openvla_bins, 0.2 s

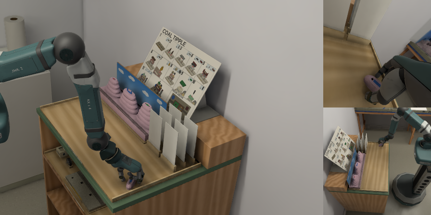R -115 275 1669, -3 76 65, 99 13 -10, 29, tips 15 17 124, 15 76 125, 6 44 74. Camera 1161, 7 -84 -54

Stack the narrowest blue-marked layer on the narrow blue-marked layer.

127 130 126 122 120 124 65 128 132 127 128 124 128 128 128 128
